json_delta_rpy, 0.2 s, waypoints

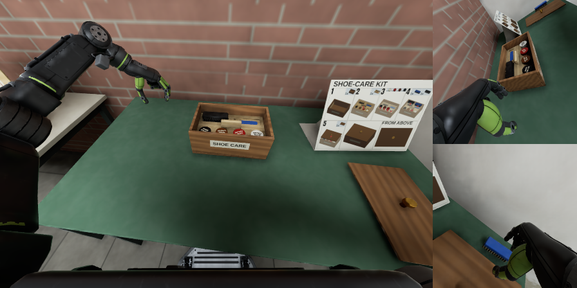R 248 -727 137, 7 -9 -99, -2 -100 9, 41, tips 15 9 125, 15 85 126, 6 44 74, -10 40 66, -22 39 60. L 603 232 221, 0 0 -100, -33 95 0, 60, tips 15 -9 124, 23 -84 125, 7 -84 125, -10 -40 66, -21 -39 60. Base. Head 0 49. Camera 99 -2 527, 66 0 -75, 0 -100 0

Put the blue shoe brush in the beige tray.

{"right": {"position": {"x": -14.3, "y": -37.2, "z": -21.7}, "rotation": {"roll": -0.5, "pitch": -0.1, "yaw": -0.4}, "thumb": {"thumb_x": -0.2, "thumb_y": 0.6, "thumb_z": -0.1}, "index": {"index_x": 0.0, "index_y": 0.2, "index_z": 0.0}, "middle": {"middle_x": 0.0, "middle_y": 0.3, "middle_z": 0.0}, "ring": {"ring_x": 0.0, "ring_y": 0.0, "ring_z": 0.1}, "little": {"little_x": 0.7, "little_y": 0.7, "little_z": 0.1}}, "left": {"position": {"x": 0.1, "y": 0.0, "z": 0.6}, "rotation": {"roll": -0.3, "pitch": 0.0, "yaw": 0.3}, "thumb": {"thumb_x": 0.0, "thumb_y": 0.2, "thumb_z": 0.0}, "index": {"index_x": -0.1, "index_y": 0.9, "index_z": 0.0}, "middle": {"middle_x": 0.0, "middle_y": 0.1, "middle_z": 0.0}, "ring": {"ring_x": 0.0, "ring_y": 0.0, "ring_z": 0.1}, "little": {"little_x": 0.2, "little_y": 0.0, "little_z": 0.1}}, "base": {"forward": 0.0, "left": 0.1, "turn_left": 0.0}, "head": {"pan": -0.2, "tilt": 0.0}}
